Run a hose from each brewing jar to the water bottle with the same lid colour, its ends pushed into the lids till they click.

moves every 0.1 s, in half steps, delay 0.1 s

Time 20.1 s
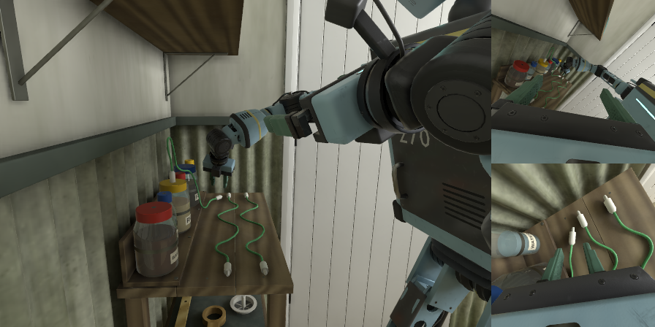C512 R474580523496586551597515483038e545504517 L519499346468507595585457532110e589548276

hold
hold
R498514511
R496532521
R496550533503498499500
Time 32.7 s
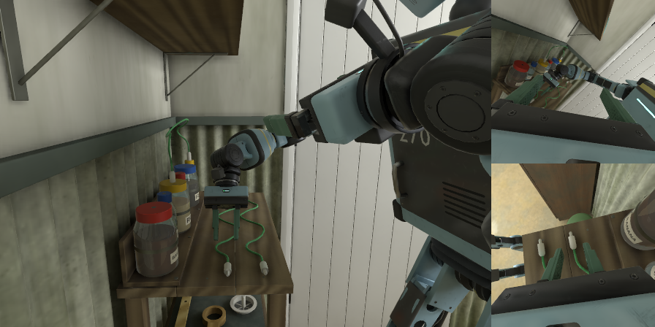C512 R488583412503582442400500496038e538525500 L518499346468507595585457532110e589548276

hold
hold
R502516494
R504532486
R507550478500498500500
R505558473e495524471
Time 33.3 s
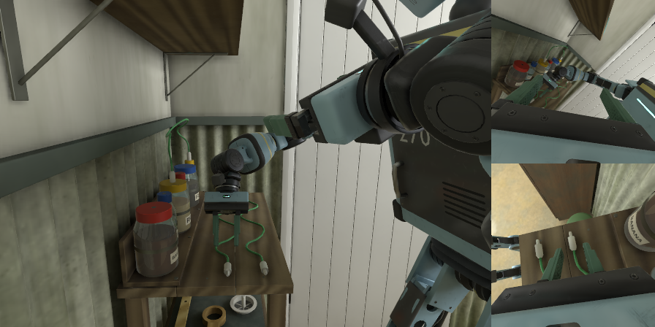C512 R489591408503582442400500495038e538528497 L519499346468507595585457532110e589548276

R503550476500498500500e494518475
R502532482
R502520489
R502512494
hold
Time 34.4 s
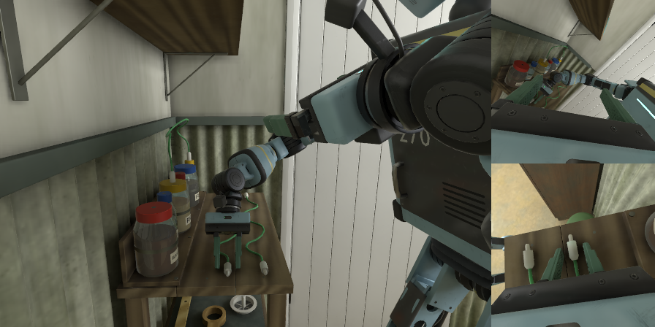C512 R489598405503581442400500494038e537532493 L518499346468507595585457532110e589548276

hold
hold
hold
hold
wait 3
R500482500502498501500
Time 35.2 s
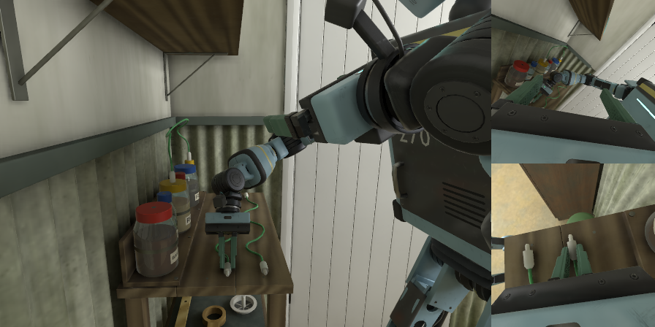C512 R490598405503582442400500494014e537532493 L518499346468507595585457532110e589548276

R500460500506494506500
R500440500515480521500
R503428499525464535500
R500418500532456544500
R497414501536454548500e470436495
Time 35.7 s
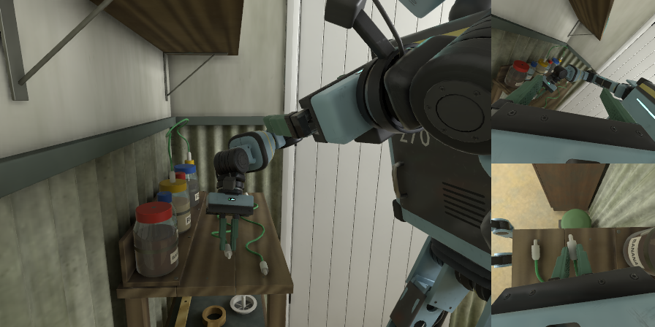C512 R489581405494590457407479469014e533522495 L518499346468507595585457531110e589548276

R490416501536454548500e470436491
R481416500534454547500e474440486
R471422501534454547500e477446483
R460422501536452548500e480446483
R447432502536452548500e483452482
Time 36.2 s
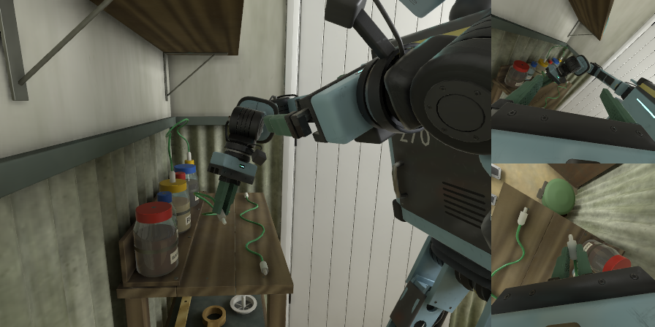C512 R482559405466591478446462425014e526506491 L519499346468507595585457531110e589548276

R435440502533454549500e487458487
R428450502533454549500e490466489
R423458501533454549500e494472491
R419466501533454549500e496480495
R419476501531456548500e498488496
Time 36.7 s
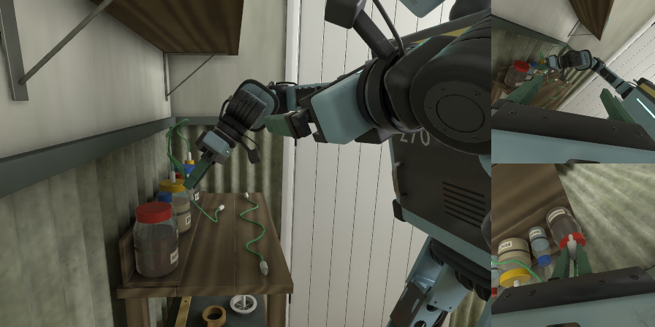C512 R462545406435574483500478402014e524497488 L519499346468507595585457532110e589548276

R429486500528460541500
R442494499524468534500
R460502501515480521500
R474504500505492510500
R488502500501498503500
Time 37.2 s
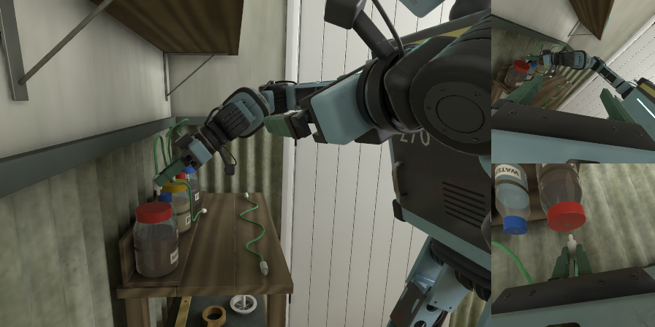C512 R448544406423559478528500404014e523497487 L518499346468507595585457532110e589548276

hold
R500498500
hold
hold
hold
R497508501
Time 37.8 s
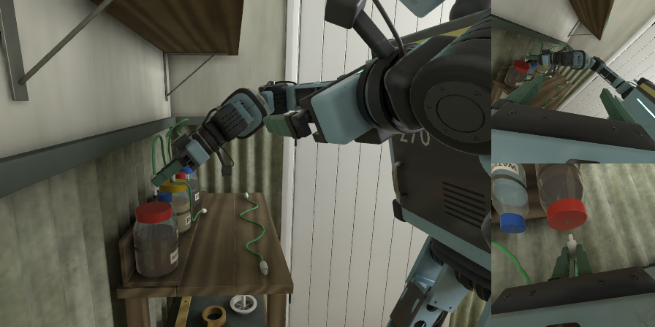C512 R448544406423559478528500404014e523497487 L518499346468507595585457532110e589548276

R496516500
R495524497
R495524497
R496522500
R497518501499498502500
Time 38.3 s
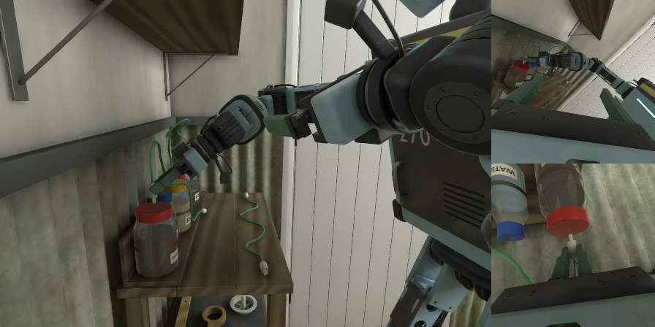C512 R446550406423560478528500404014e523500486 L518499346468507595585457532110e589548276

R498514499e499502497
R498512499500500500500
R498512499
R500514500
R497516501
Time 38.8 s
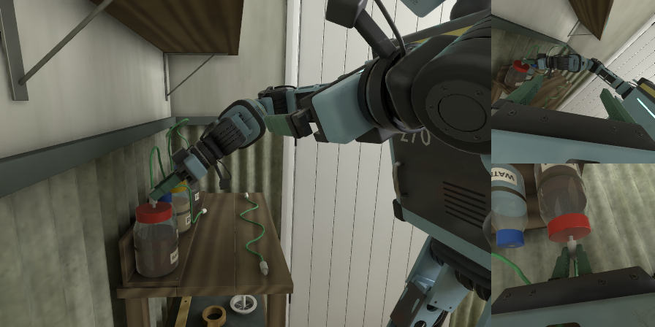C512 R446552406422559477528500404014e523501486 L519499346468507595585457532110e590548276

R499518502
hold
hold
hold
R497520501502500497500
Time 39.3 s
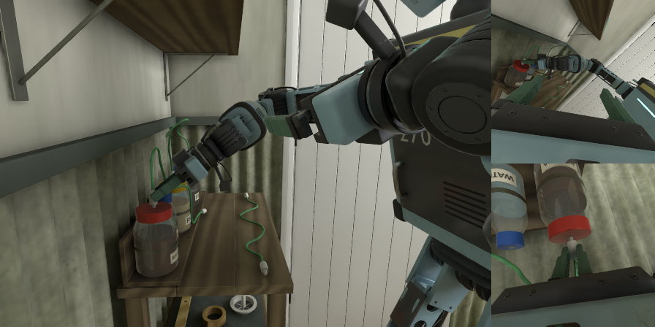C512 R446553406422558477529500404014e523502486 L519499346468507595585457531110e590548276

R499524502502500497500
R499534502503500495500
R499544502504502490500
R501550503
R501554503505500489500
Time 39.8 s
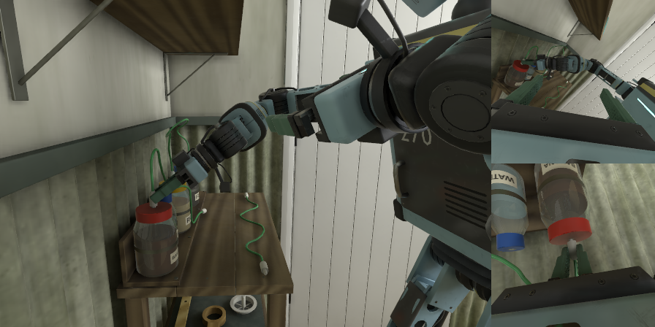C512 R446554406422558477528500404014e523503485 L519499346468507595585457531110e590548276

R501556503
hold
R501546503502500489500
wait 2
R501540503
R501532503501500491500
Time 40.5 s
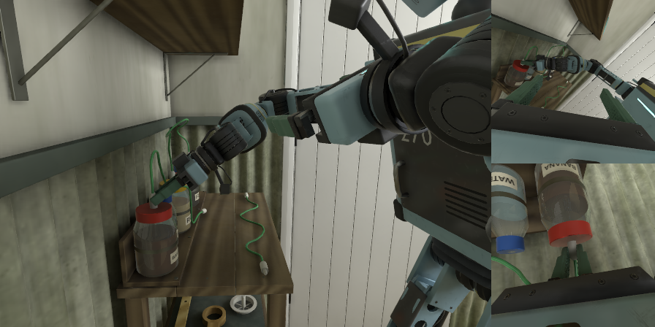C512 R446555405422558477528500404014e523503485 L519499346468507595585457532110e590548276

R500520500502500494500
R500508500500500496500
R500500500e498490499
R500494500499500497500e498488499
Re500492500
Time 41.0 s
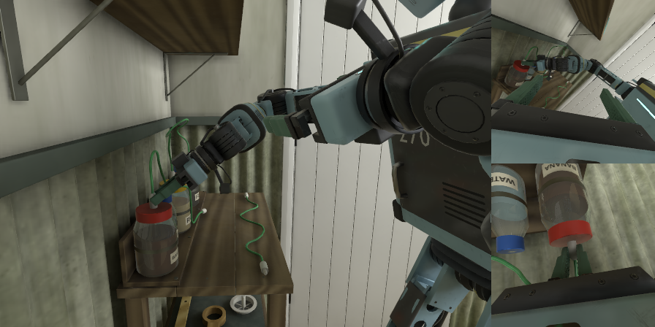C512 R446555406423559477528500404014e523503485 L518499346468507595585457532110e589548276

hold
hold
R500494500499500502500
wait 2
R500494500499500502524
R500496500
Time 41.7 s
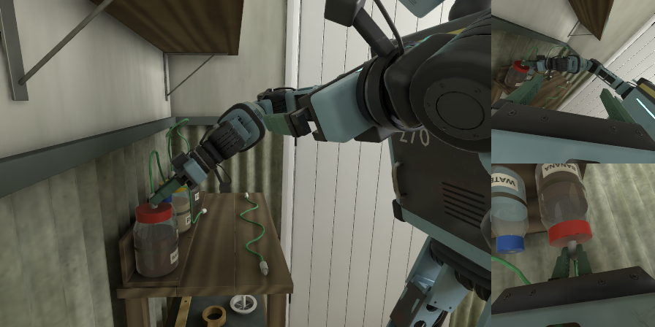C512 R446553405423559477529500404023e523502485 L518498346468507595585458532110e589547276

R506508502
R508512503
R516494505
R532482509503498499500
R560474514514492490500
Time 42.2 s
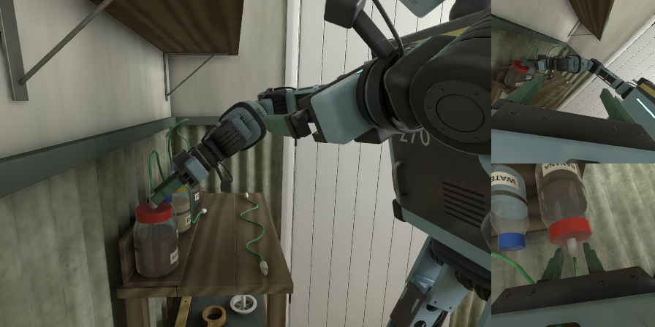C512 R448552406423559477529500404038e524501488 L518499346468507595585457531110e589548276

R580474520526482478500e508440529
R583486538537476471500
R575504561543472466500
R554514586544470464500
R534514604544470464500
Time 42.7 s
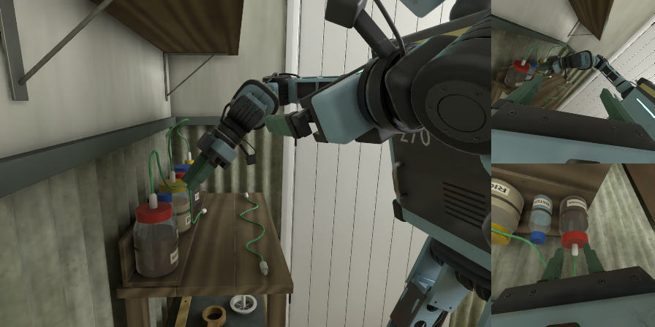C512 R469549420446583486552520417038e528486498 L519499346468507595585457531110e589548276

R521514613544470464500
R516512614544470464500e516472520
R511514613544470464500
R509518614546470465500
R505528612546470465500
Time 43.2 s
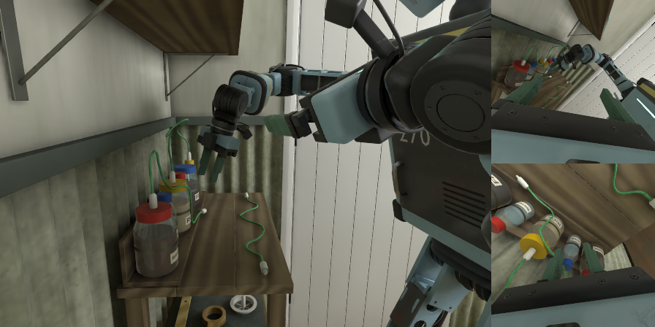C512 R474552450477597513580526445038e532481503 L519499346468507595585457532110e589548276

R498538608546470465500e487502483
R491548596543472466500e479510470
R485552580540474471500e473520460
R484548559532480475500e474524458
R486542541525484483500e477524462
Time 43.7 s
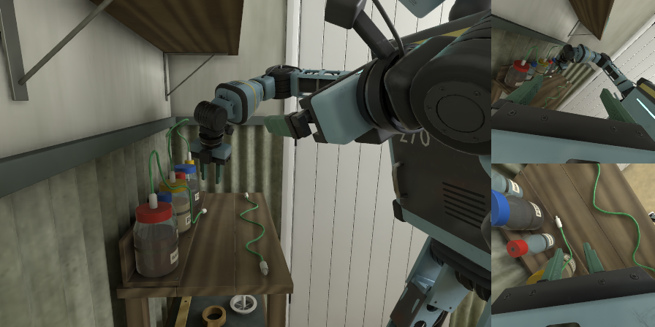C512 R472562473498591542595515473038e527485495 L519499346468507595585458532110e589547276

R490532524515490491500
R490520515507496497500
R496510507
R499504502500500500500
hold
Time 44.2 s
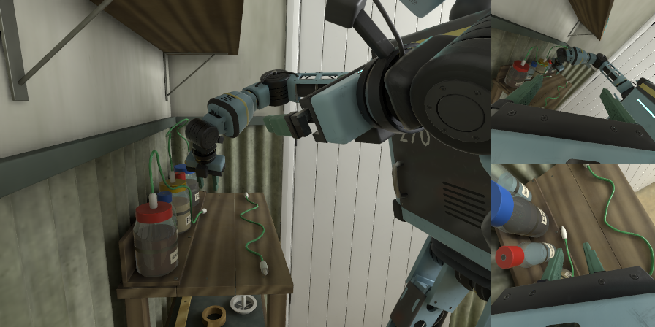C512 R470568478501586551597510480038e525488492 L519499346468507595585457532110e589548276

hold
hold
R500508507498498506500
R500516514499496513500
R501526522499494521500
R500534526497492527500
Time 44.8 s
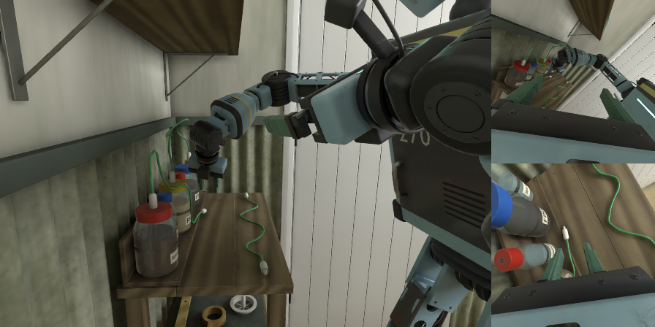C512 R470573481489586550596522484038e528489497 L519499346468507595585457532110e589548276

R495540530498490529500e530526550
R492538528498490529500
R490536524496490526500
R488528519497492519500
R491524514
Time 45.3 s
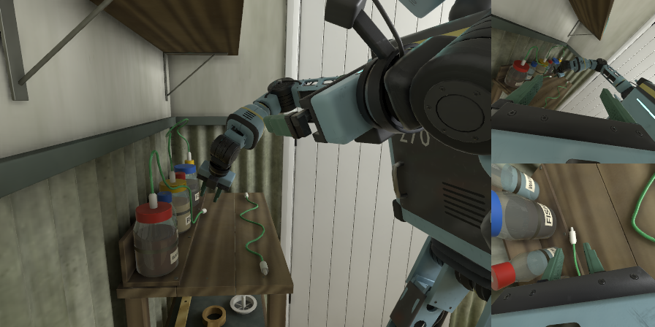C512 R468581487467582546590542490038e534494506 L519499346468507595585457532110e589548276

R494518510
R495508504499500502500
hold
hold
hold
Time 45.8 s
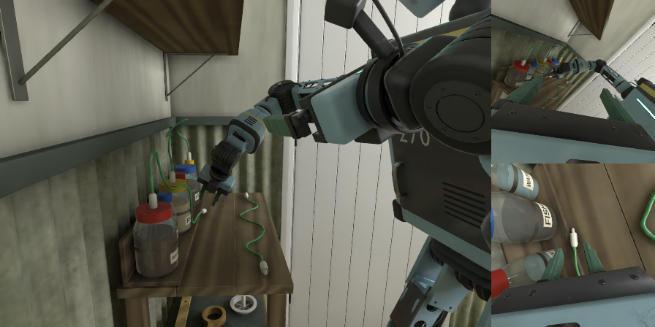C512 R467584489465582546590543490038e534496506 L519499346468507595585457532110e589548276

hold
R496512507501500498494
R490524512499500497489
R486536519499498497500
R484538521
R487534518
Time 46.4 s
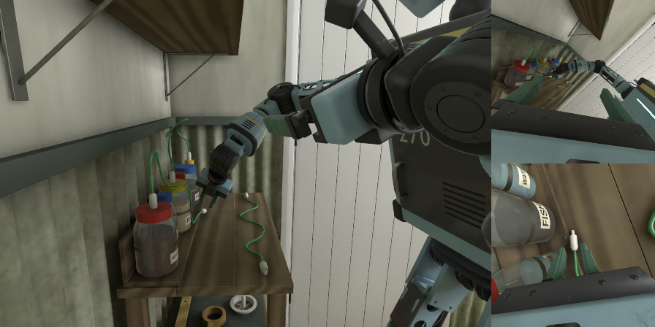C512 R464591492467583545591541491027e533500505 L518499346468507595585457532110e589548276

R490522512498500499500
R495514508
R497510505
hold
hold
